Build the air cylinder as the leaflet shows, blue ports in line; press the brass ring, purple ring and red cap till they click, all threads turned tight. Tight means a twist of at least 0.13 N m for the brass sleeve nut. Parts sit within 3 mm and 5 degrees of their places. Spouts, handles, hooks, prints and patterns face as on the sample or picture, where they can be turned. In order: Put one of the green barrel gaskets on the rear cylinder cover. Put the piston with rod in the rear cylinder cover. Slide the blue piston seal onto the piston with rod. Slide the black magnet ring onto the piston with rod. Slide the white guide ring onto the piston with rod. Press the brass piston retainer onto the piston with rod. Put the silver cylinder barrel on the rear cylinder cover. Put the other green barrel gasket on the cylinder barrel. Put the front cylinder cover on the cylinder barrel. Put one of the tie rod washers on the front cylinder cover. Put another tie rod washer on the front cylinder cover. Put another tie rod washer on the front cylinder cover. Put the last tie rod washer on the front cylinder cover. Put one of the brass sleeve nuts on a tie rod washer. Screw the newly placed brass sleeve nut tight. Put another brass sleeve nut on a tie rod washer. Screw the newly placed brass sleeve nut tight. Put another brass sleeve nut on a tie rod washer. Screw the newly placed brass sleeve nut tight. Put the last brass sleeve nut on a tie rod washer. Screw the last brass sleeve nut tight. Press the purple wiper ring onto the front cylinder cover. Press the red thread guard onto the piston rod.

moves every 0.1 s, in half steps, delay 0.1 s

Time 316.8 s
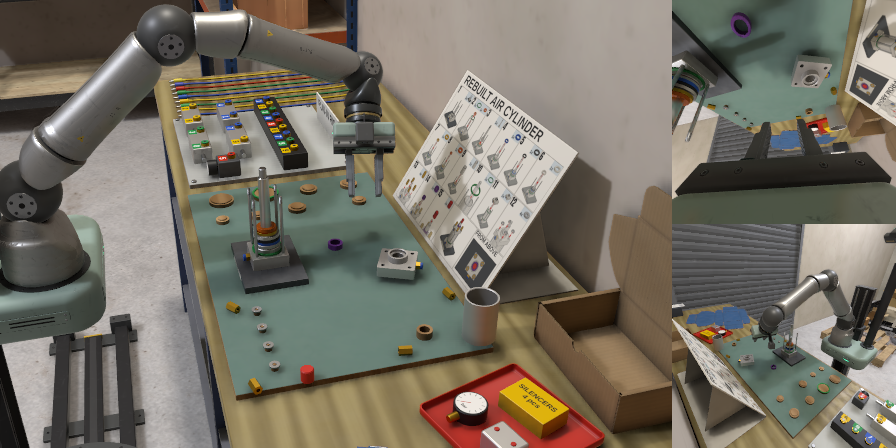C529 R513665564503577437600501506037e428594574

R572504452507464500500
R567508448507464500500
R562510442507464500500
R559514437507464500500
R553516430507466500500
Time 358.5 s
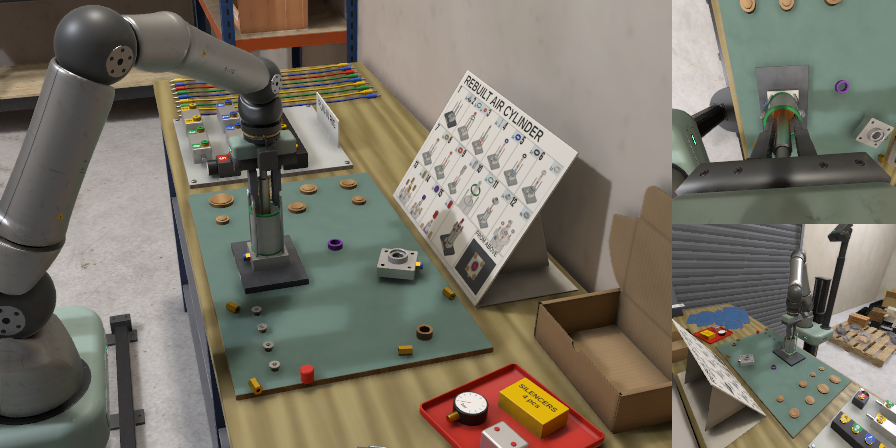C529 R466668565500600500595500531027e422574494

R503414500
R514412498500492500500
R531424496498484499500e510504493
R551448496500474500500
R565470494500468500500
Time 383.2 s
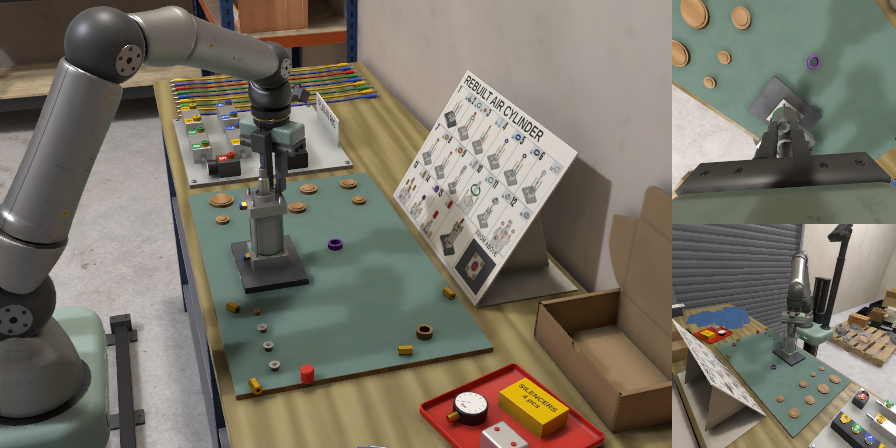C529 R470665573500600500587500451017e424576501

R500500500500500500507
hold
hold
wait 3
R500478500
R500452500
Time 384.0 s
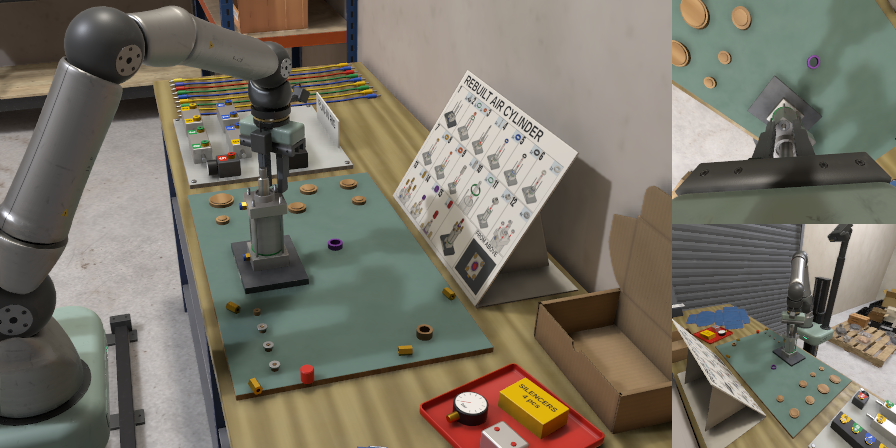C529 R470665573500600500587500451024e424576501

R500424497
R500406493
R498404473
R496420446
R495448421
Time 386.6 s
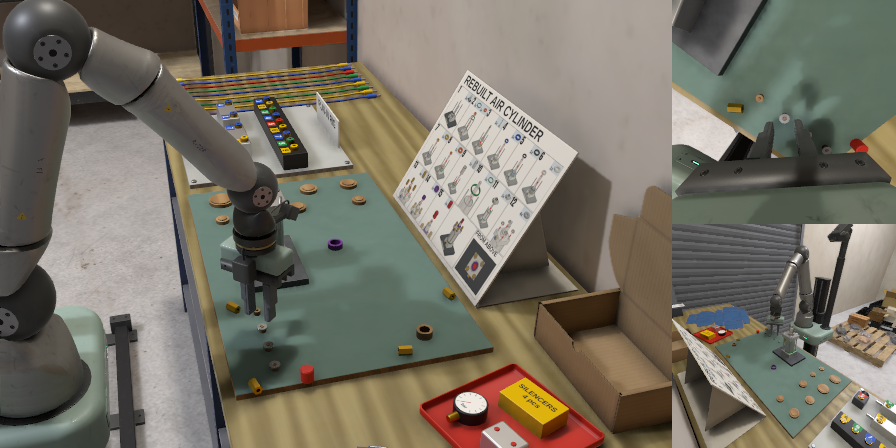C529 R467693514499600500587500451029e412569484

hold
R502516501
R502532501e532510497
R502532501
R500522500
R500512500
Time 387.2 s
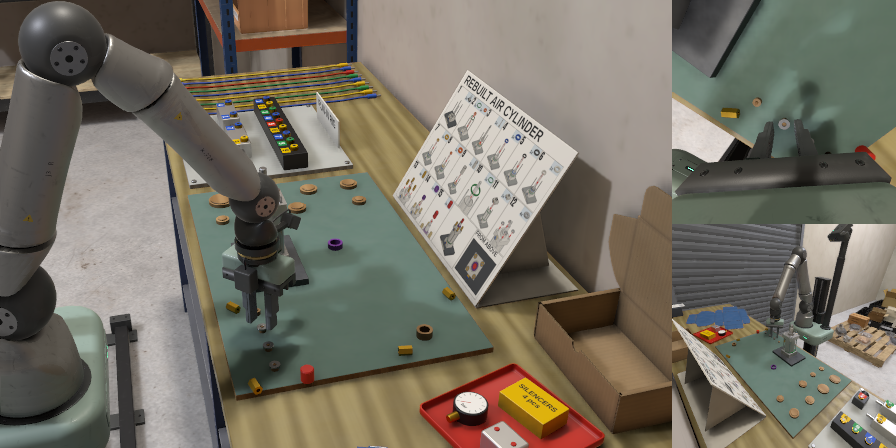C529 R467698514499600500587501451029e417571484

hold
R500500500
R500500500500500500497
R500500500
R500500500500500500497
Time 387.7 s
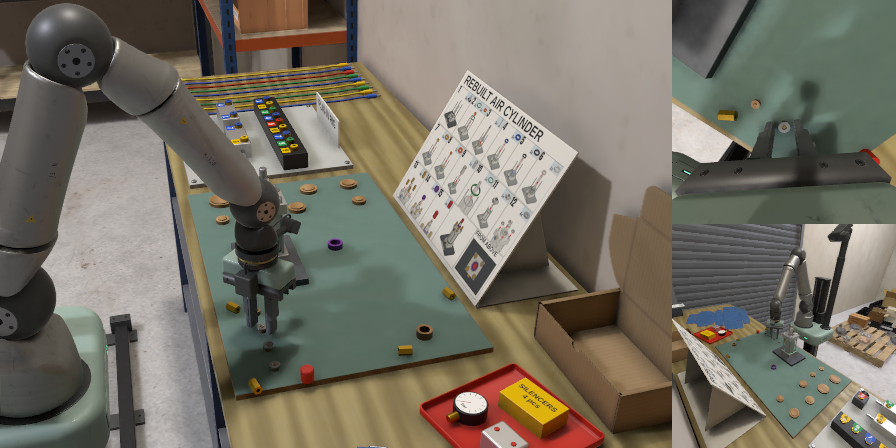C529 R467700515499600500587500451026e418571484

hold
R500500500500500500497
hold
R500500500500500500497
hold
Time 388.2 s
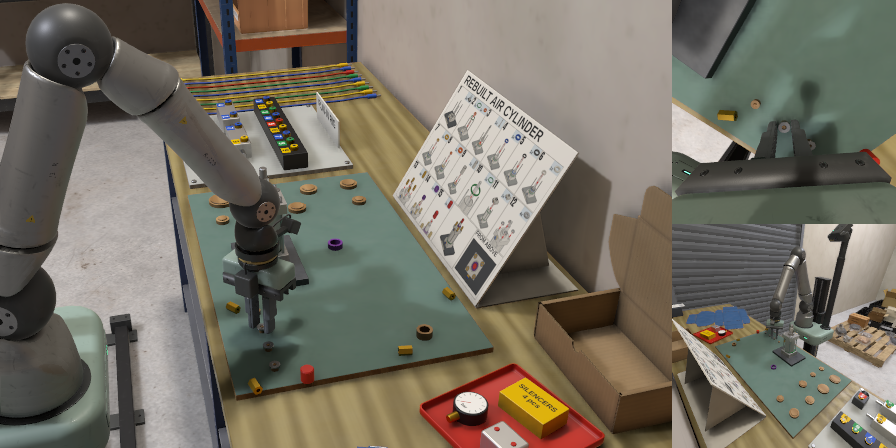C529 R467700515499600500587500451020e418571484

R500500500500500500497
hold
R500500500500500500497
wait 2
R500490500
R500478500
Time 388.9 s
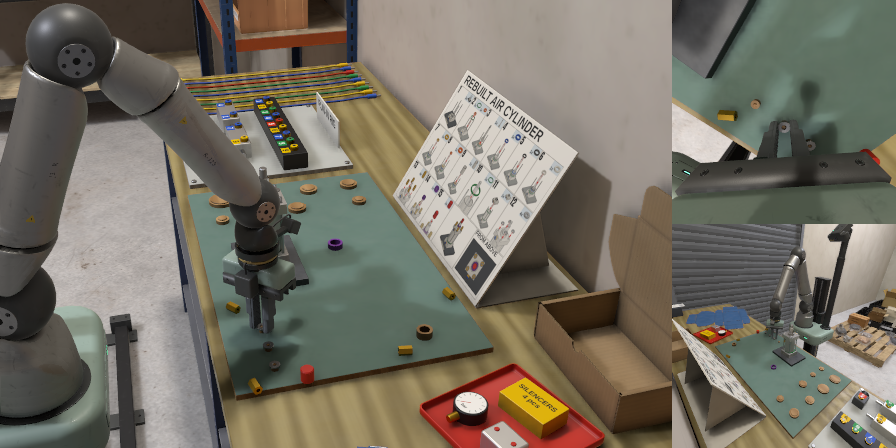C529 R467700515499600500587500451016e418571484

R499464502
R498452509
R497440528
R496432545
R493430555
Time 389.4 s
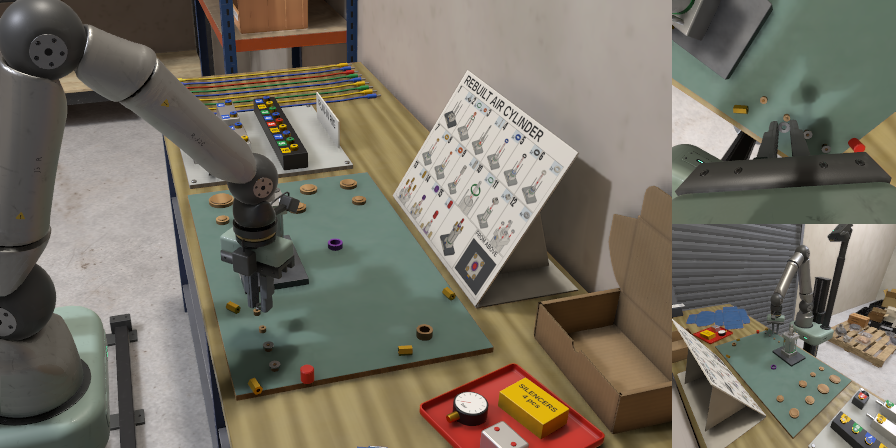C529 R467689517500600500587500451016e410569484

R492428560
R491430564
R491434568
R488442574
R489450580
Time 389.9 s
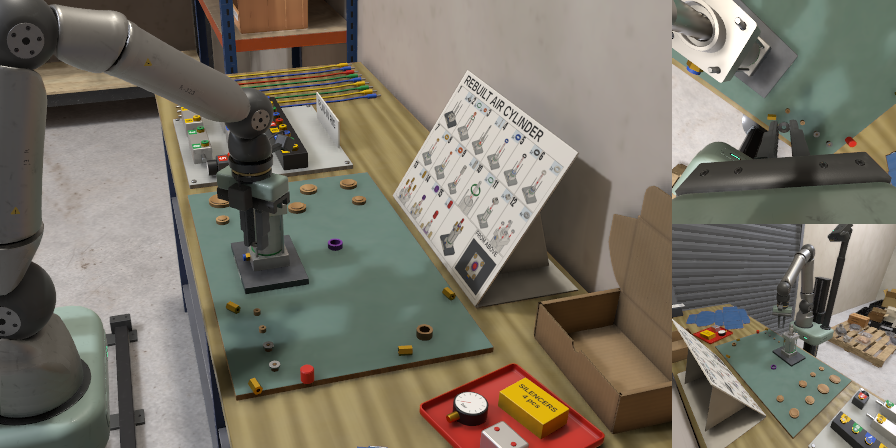C529 R464669534500600500587500451016e402567486

R491458581
R490464578
R491476564
R494486544
R497494520
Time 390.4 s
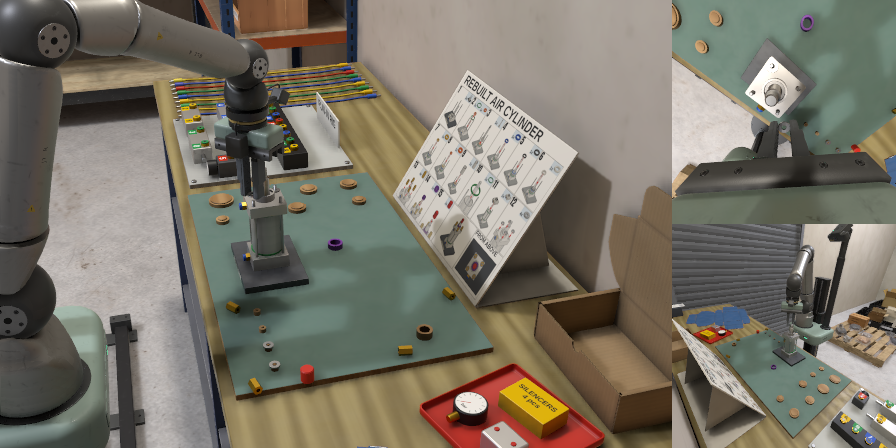C529 R462658555499600500587500451016e407568491

hold
R500500500
hold
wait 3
R500502500
R502506501
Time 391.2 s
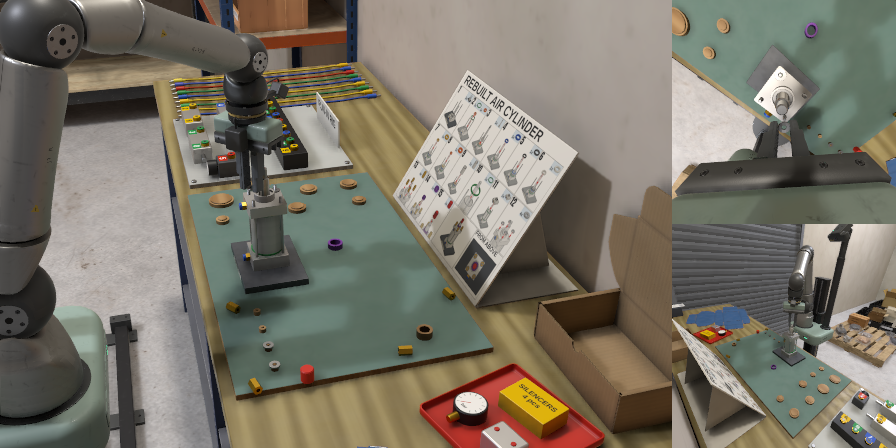C529 R461657558499600500587500451016e408569491

R502510501
R500510500
R500510500
R500510500
R501510498
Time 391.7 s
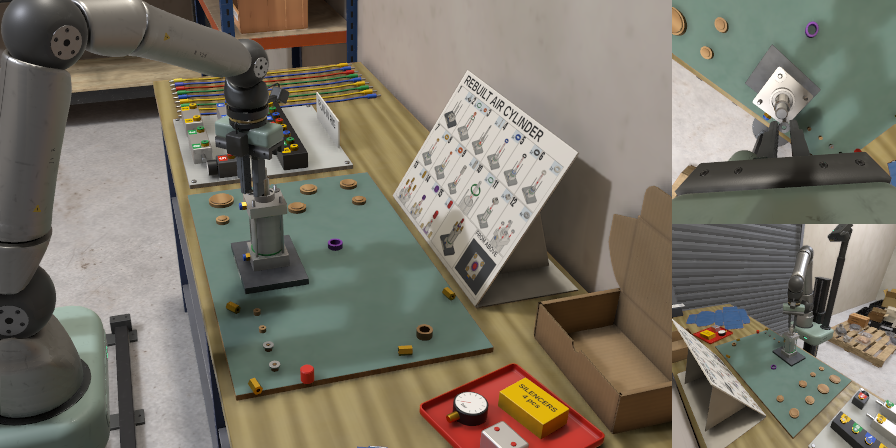C529 R461660558499600500587500451016e409569492

R500510500
R500510500
R500508500
R500508500
R500510500
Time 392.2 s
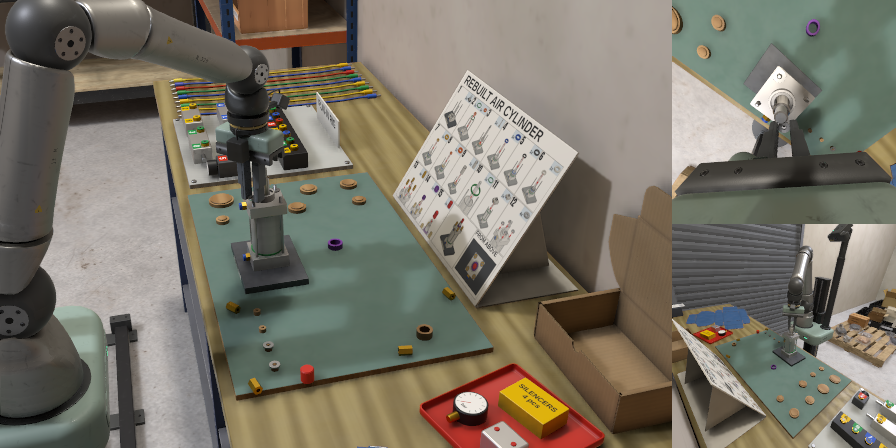C529 R461662558499600500587501451016e410569492

R500510500
R500510500
R500508500
hold
hold
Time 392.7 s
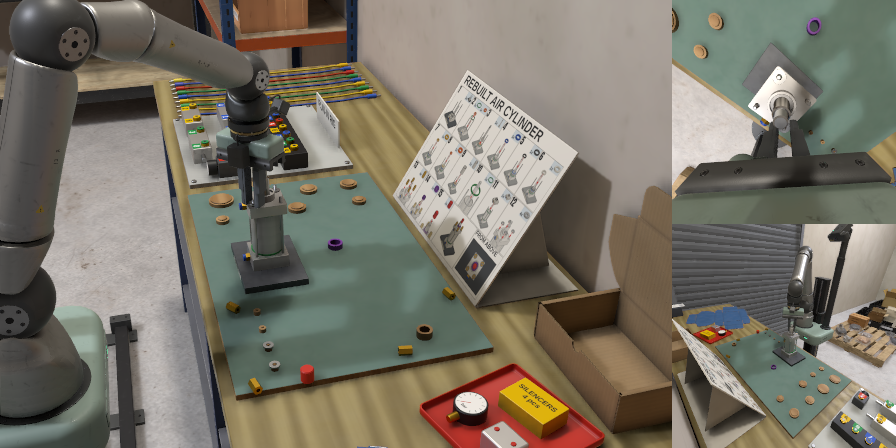C529 R461665558499600500587500451016e411570493

hold
R500500500500500500508
hold
hold
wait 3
R500480500
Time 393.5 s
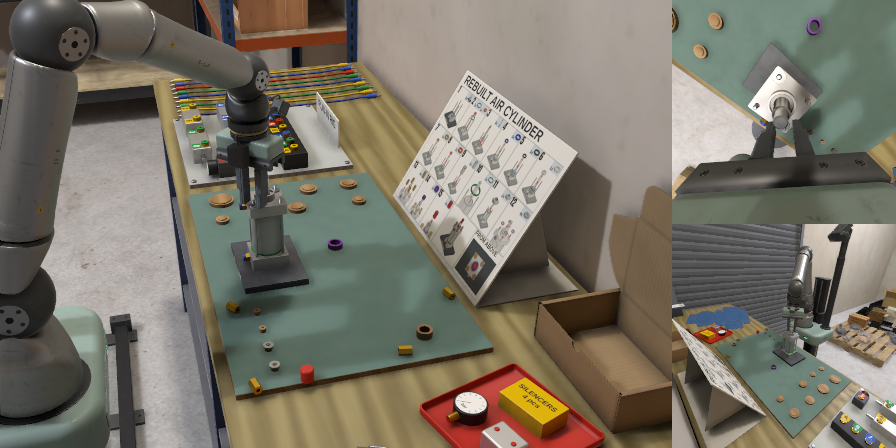C529 R461665558499600500587500451024e411570493

R502460494500502500500
R506458466500514500500
R511470436500526500500
R512496419500532500500
R513526414500534500500
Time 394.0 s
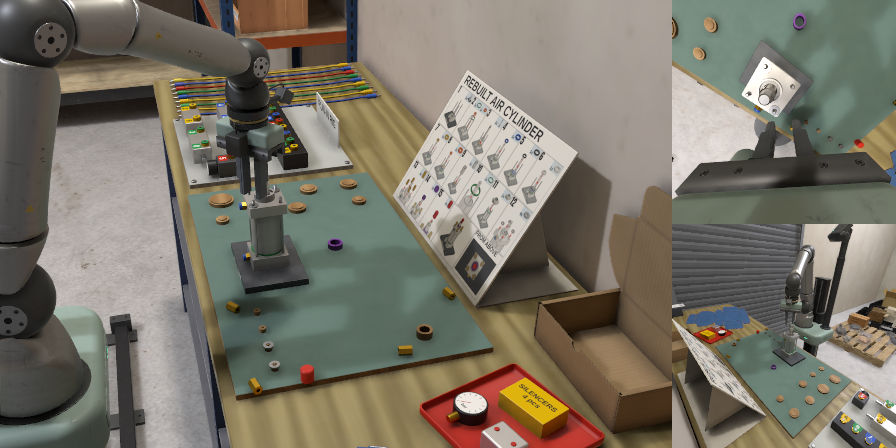C529 R463657551500600500581500442024e404568489

R513548417500534500500
R514560420500532500505
R514564423500532500500
R513568424500530500500
R510570424498530499500
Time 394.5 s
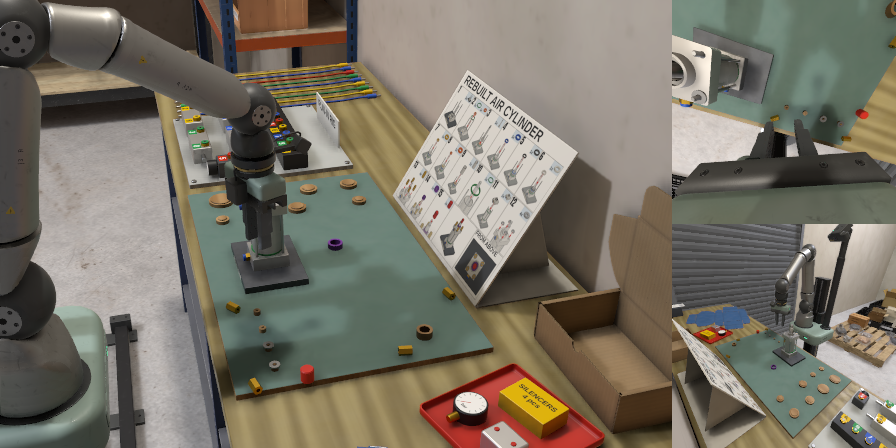C529 R466670528500600501559501419029e400566485

R512568426498530499500
R512566426500530500500
R512564429500528500500
R509550446500522500500
R505534464500516500500
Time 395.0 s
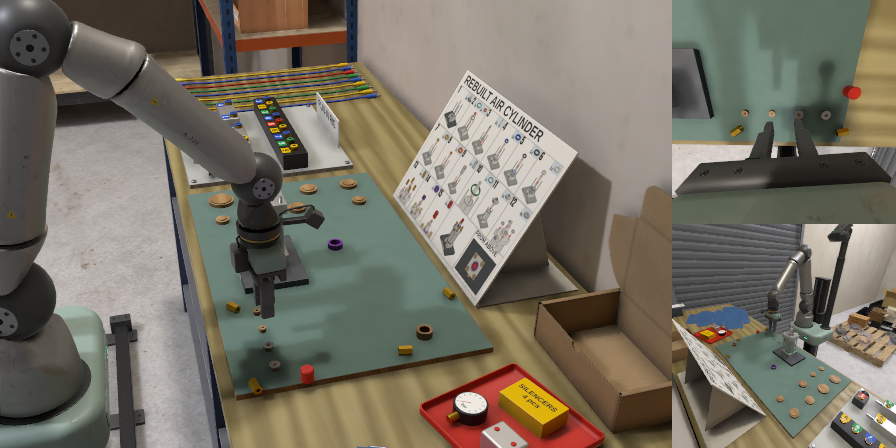C529 R469689507500600501534501406029e408568483

R502516481
hold
R500500500
hold
hold
hold
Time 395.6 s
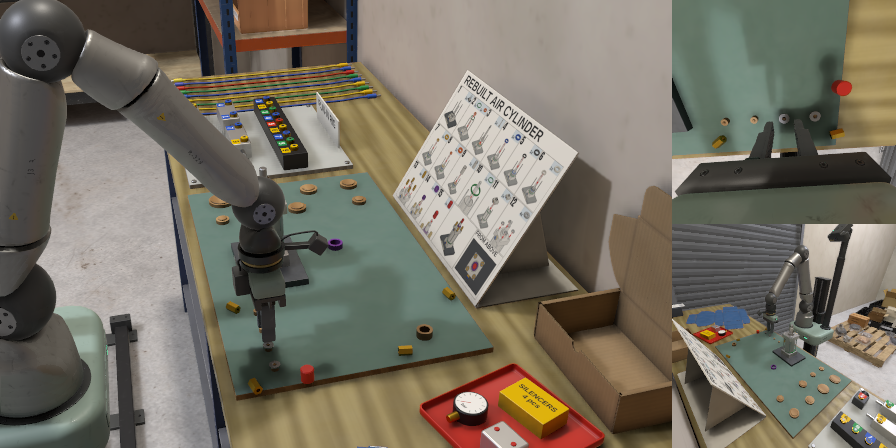C529 R470693502500600501527501404029e411569482

hold
R500516500
R502530501
R503532500
R500522500
R499512502
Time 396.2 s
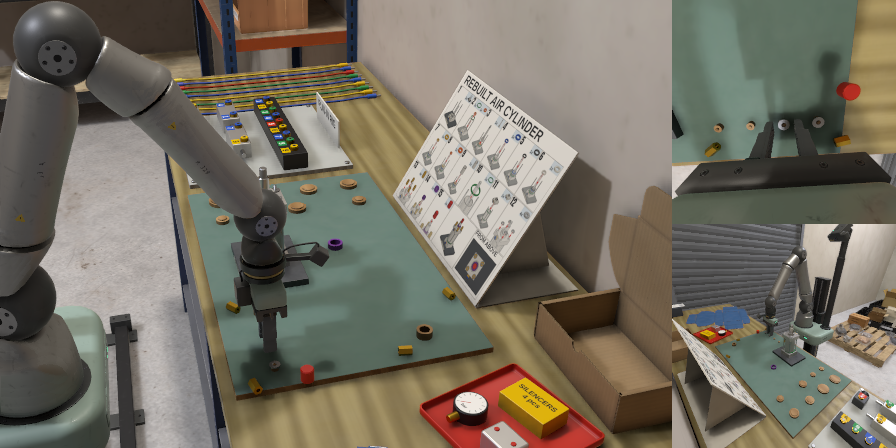C529 R470699502500600501527501404029e416570482

hold
hold
R500500500500500500497
hold
R500500500500500500497
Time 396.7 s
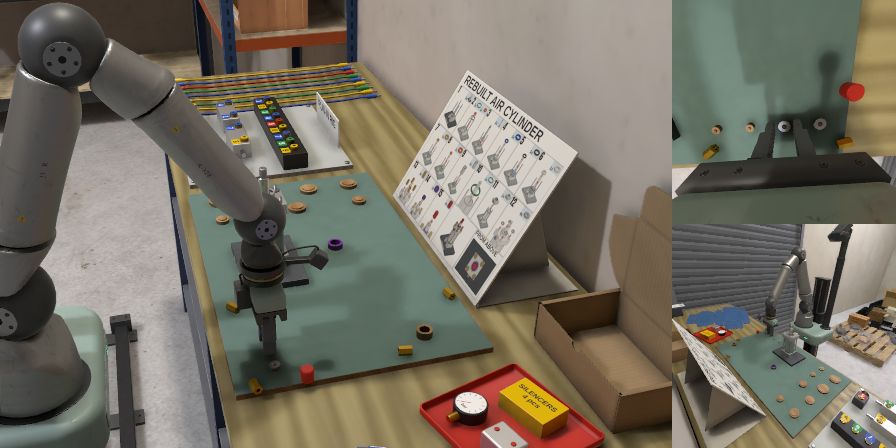C529 R470700502500600501527501404026e417571482

hold
R500500500500500500497
hold
R500500500500500500497
hold
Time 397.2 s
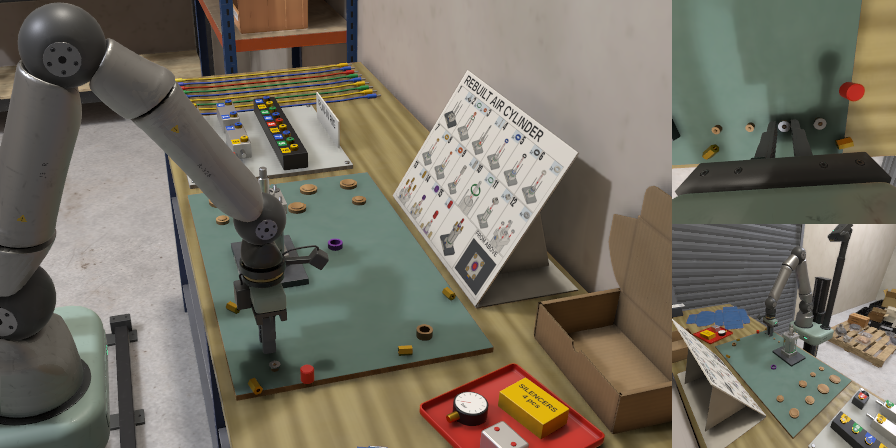C529 R470700502500600501527501404017e417571482

R500500500500500500497
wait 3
R500490500
R500478500
R498462506500502500500
R492452517500506500500
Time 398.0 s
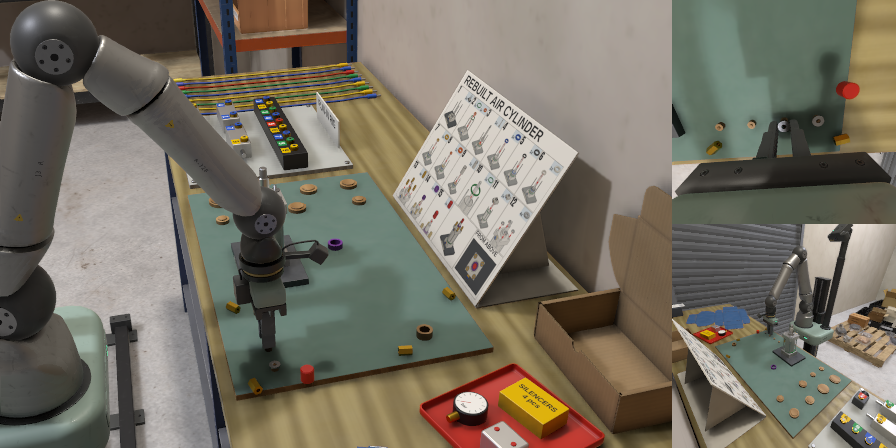C529 R470696503500600501527501404017e415570482

R478450539499514502500
R465454559499522502500
R460458572500526500500
R456456577500528500500
R455456579500528500500
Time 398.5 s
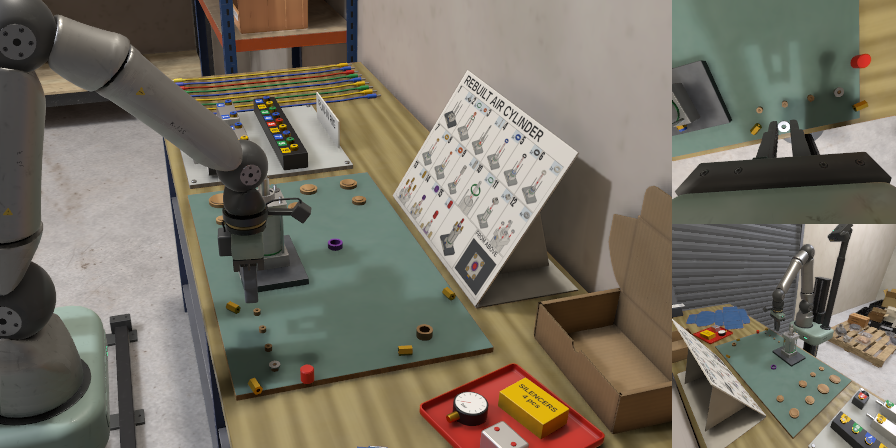C529 R462683517500600500509500400017e402567484

R455456579500528500500
R456456577502528501500
R459456577502528501500
R466454580500528500500
R477456586500528500500
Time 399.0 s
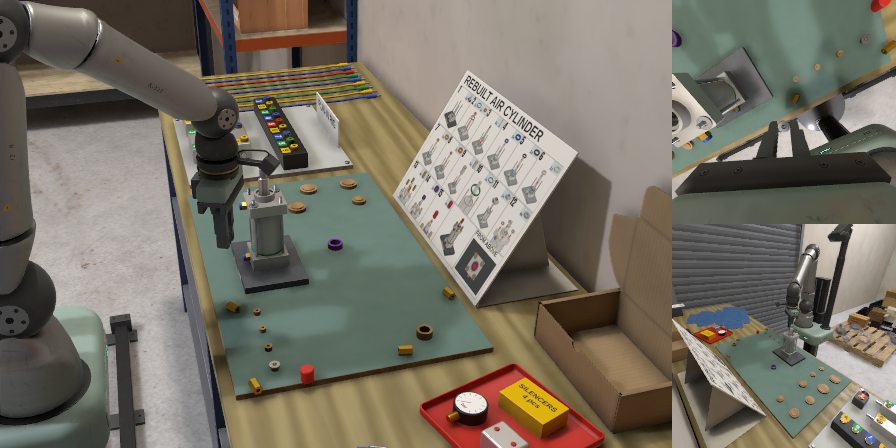C529 R450671539500600500482500402017e393566486

R496458588502528501500
R513460588502528501500
R531464584500526500500
R540470576500522500500e568520532
R536480558500518500500
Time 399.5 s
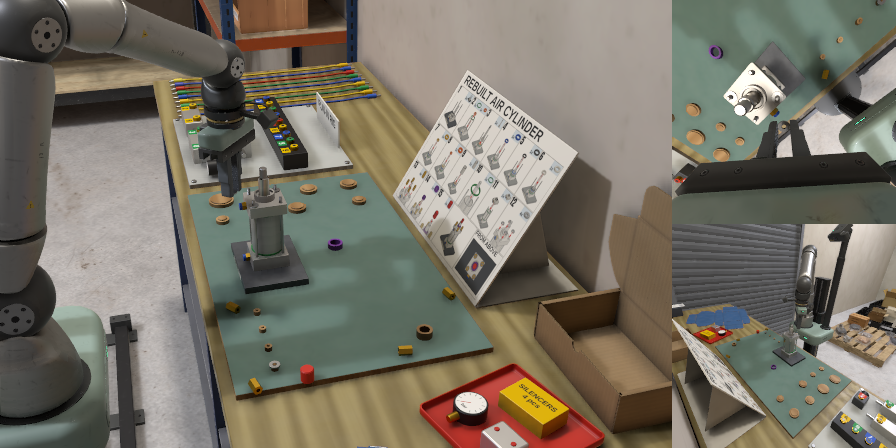C529 R453659563500600500458500409017e402568493

R528486539500512500500
R513492520
hold
R500500500503500500500
hold
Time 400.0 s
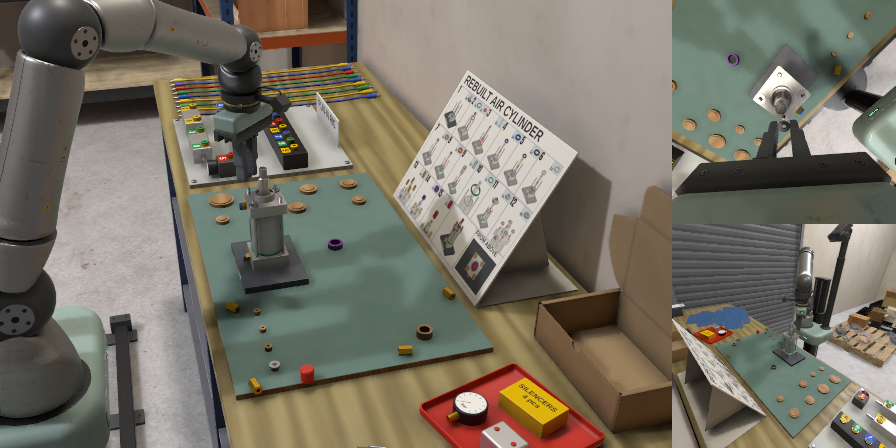C529 R458657570500600500451500413017e412571497

hold
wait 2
R500500500500506500500
R500500500500514500500
R499500502500514500500
R499500502500512500500
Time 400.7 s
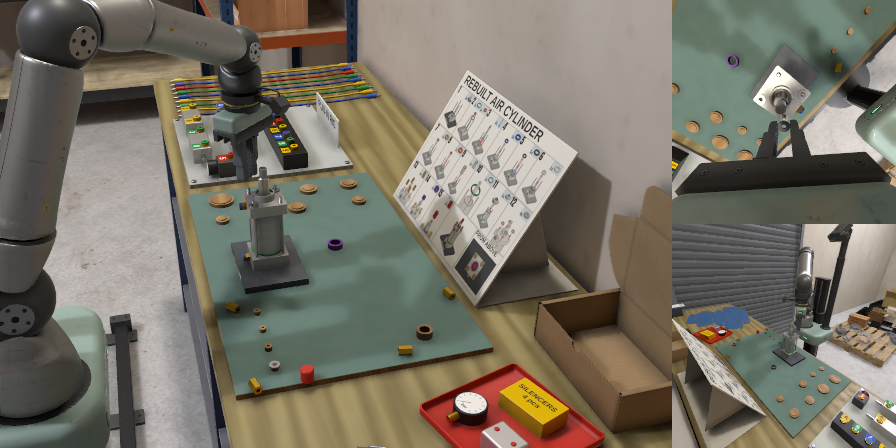C529 R458657570500600501447501415017e411571497

R499500502500508500500
hold
hold
hold
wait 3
R496500502500506500500
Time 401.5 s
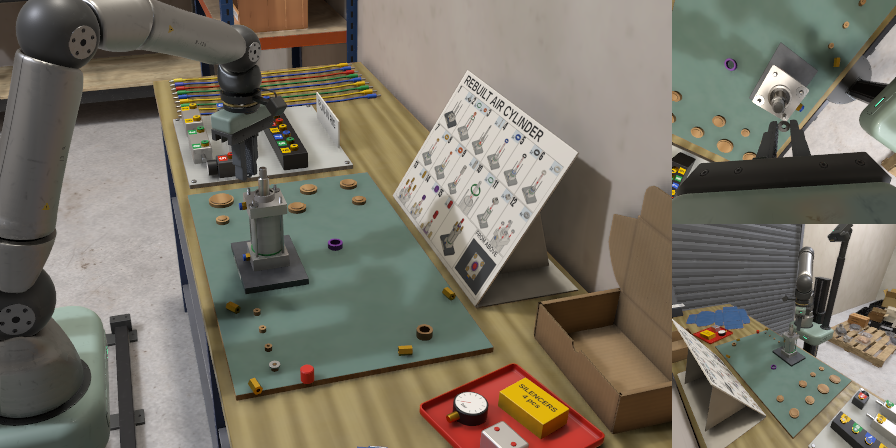C529 R458657570500600501442501419017e411571497

R490500503500512500500
R493500502500510500500
R497500500
hold
hold
hold
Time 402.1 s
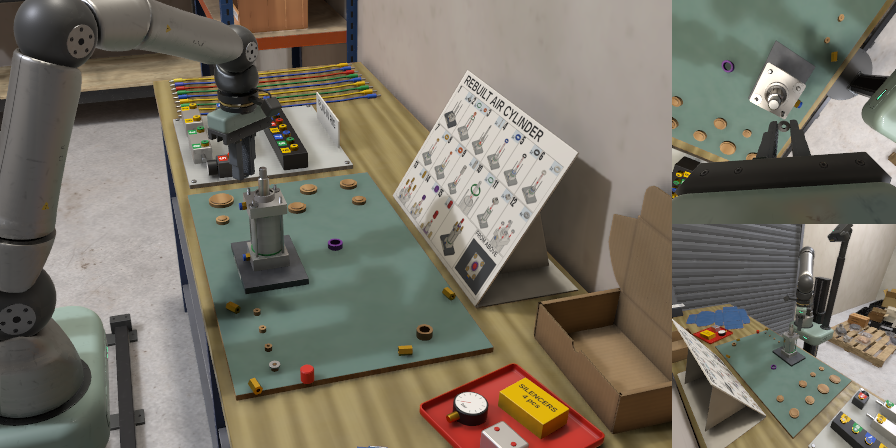C529 R456657571500600501437501423017e410571497

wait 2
R502502501
R502506501
R502510501
R500512500
R499510502
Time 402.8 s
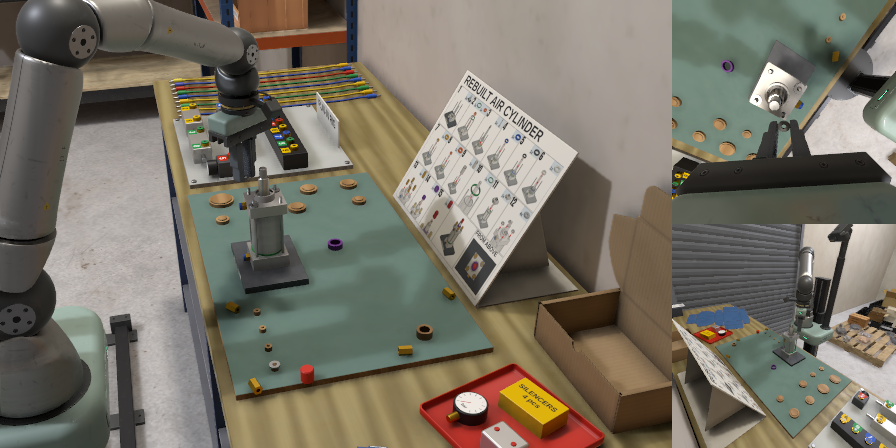C529 R457658571500600501437501422017e411571498

R499510502
R502510501
R503510500
R500510500
R498510499
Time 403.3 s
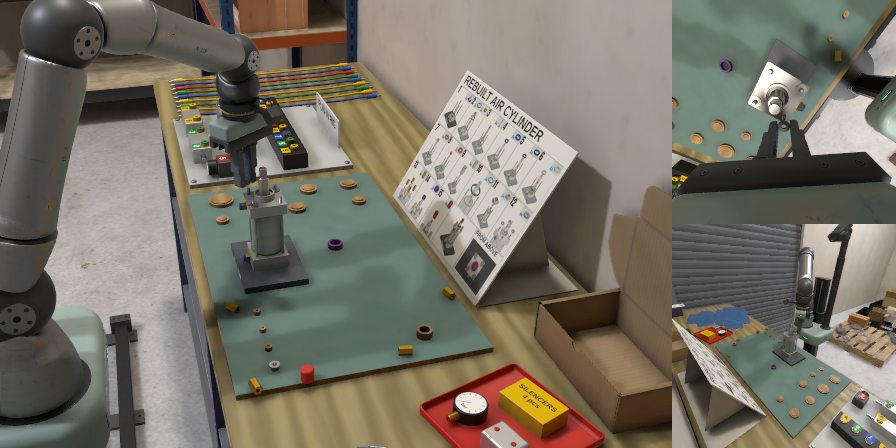C529 R457661571500600501437501422017e412571498

R500510500
R500510500
R500510500
R500512500
R500510500
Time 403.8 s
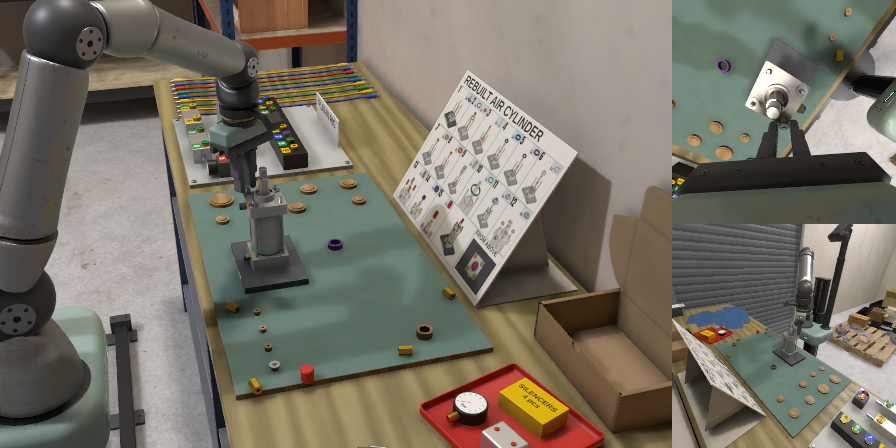C529 R457664571500600501437501422017e413572499

hold
hold
R501500498500500500497
R501500498498500499507
hold
R500502500500500500500
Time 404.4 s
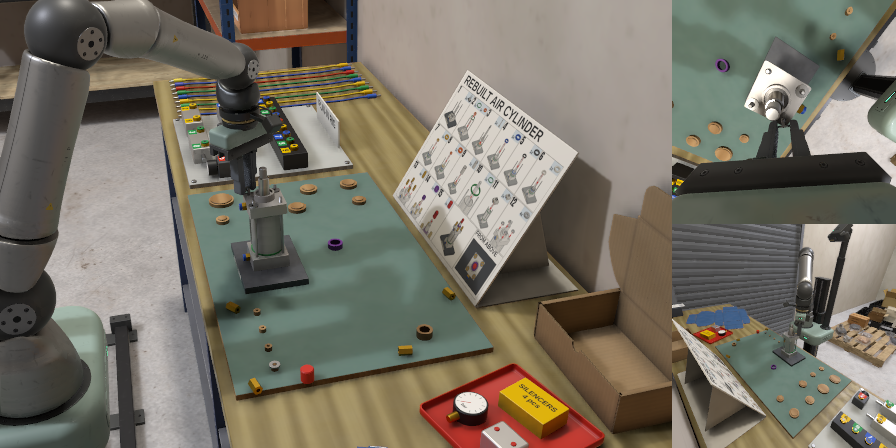C529 R456665571500600500437501422023e413572499

hold
hold
hold
hold
hold
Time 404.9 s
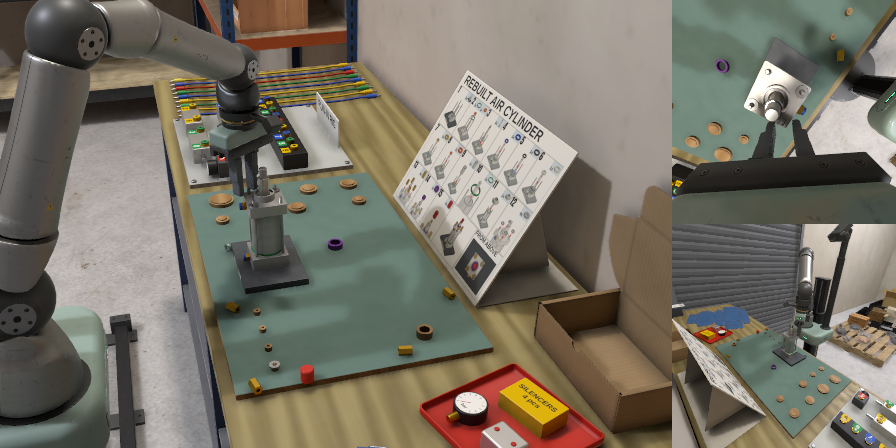C529 R457665571500600500437501422024e413572499

hold
R500484500
R498468503500498500500
R486470512500488500500
R473484522500476500500
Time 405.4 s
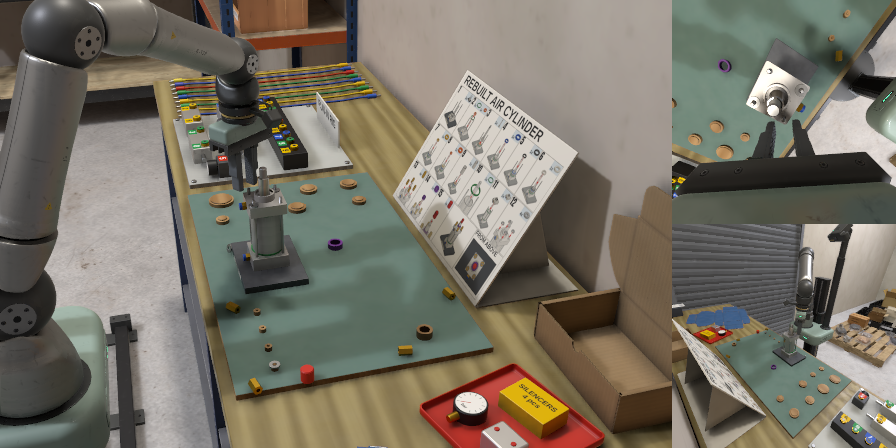C529 R456661571500600501437501422024e412571499

R467494527500472500500
R463500529500470500500
R464504530500468500500
R465504529500470500505
R468502526500474500500
